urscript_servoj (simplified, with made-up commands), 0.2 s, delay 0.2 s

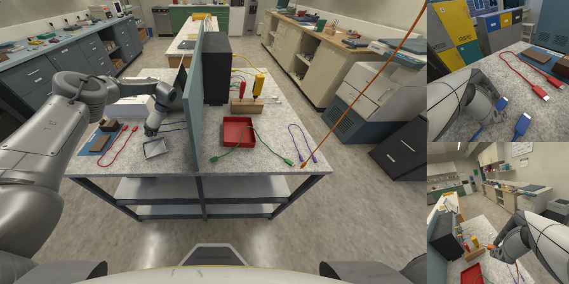R joints 150 103 -102 108 -84 82 -86, 492 -333 1422, 47 48 -74, 71 -71 0, 2, tips 16 35 135, 18 57 136, 7 48 67, -11 47 60. L joints 85 37 -108 45 -80 99 14, 685 332 882, 22 36 -91, 95 -28 13, 19, tips 14 -26 134, 17 -75 135, 7 -47 80, -11 -44 71. Torso joints 713. Base. Head 0 48. Camera 134 -1 1410, 67 0 -74, 0 -100 0
right: servoj([2.6234, 1.7992, -1.7734, 1.8904, -1.4703, 1.4256, -1.5043])
right: rq_move(251)
right: set_thumb([0.016, 0.035, 0.135])
right: set_index([0.018, 0.057, 0.136])
right: set_middle([0.007, 0.048, 0.067])
right: set_ring([-0.011, 0.047, 0.060])
left: servoj([1.4875, 0.6479, -1.8826, 0.7908, -1.3997, 1.7266, 0.2462])
left: rq_move(207)
left: set_thumb([0.014, -0.026, 0.134])
left: set_index([0.017, -0.075, 0.135])
left: set_middle([0.007, -0.047, 0.080])
left: set_ring([-0.011, -0.044, 0.071])
set_torso([0.713])
set_base([0.000, 0.000, 0.0000])
set_head([0.0011, 0.8361])

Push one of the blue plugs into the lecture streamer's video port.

right: servoj([2.6210, 1.7952, -1.7751, 1.8876, -1.4705, 1.4227, -1.5042])
right: rq_move(255)
right: set_thumb([0.020, 0.051, 0.130])
right: set_index([0.020, 0.042, 0.130])
left: servoj([1.4746, 0.6352, -1.8842, 0.7662, -1.4014, 1.7225, 0.2349])
left: rq_move(221)
left: set_thumb([0.015, -0.031, 0.134])
left: set_index([0.016, -0.071, 0.135])
set_head([0.0014, 0.8333])
